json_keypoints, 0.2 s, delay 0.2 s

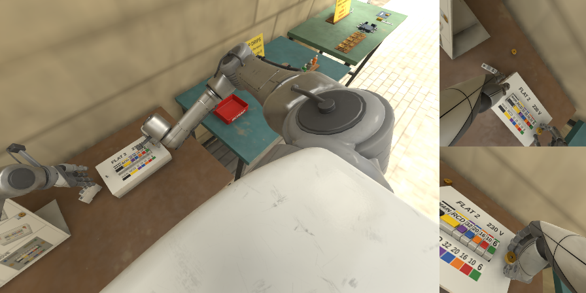R 633 -129 78, 0 -1 -100, 100 2 0, 32, tips 15 27 134, 25 75 136, 7 75 135, -11 43 71. L 617 84 194, 15 -88 -45, -27 -48 84, 40, tips 30 -104 101, 29 -155 104, 5 -166 111, -19 -156 105. Base. Head -43 58. Camera 103 -47 760, 38 -36 -85, -69 -73 0
{"right": {"points": [633.3, -127.8, 197.5, 607.2, -129.8, 77.6, 659.2, -128.9, 77.5], "thumb": [14.6, 26.7, 134.0], "index": [25.3, 74.7, 135.5], "middle": [6.8, 75.1, 134.8], "ring": [-10.7, 43.4, 71.3]}, "left": {"points": [599.6, 189.2, 247.9, 609.3, 69.4, 218.5, 625.3, 97.9, 168.5], "thumb": [30.4, -104.3, 101.4], "index": [29.1, -155.1, 104.3], "middle": [4.9, -165.5, 110.6], "ring": [-18.9, -156.3, 105.4]}, "base": [0.0, 0.0, 0.000], "head": [-0.756, 1.018]}

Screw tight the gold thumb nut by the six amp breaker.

{"right": {"points": [634.3, -130.7, 198.1, 613.8, -146.2, 78.1, 655.6, -115.2, 78.2], "thumb": [14.5, 27.2, 134.0], "ring": [-10.7, 43.8, 71.1]}, "left": {"points": [599.7, 189.1, 248.0, 609.4, 69.3, 218.7, 625.5, 97.8, 168.5], "thumb": [30.7, -103.9, 101.2], "index": [29.2, -155.2, 104.3], "middle": [4.9, -164.9, 111.2], "ring": [-18.9, -156.4, 105.3]}, "base": [0.0, -0.1, 0.000]}
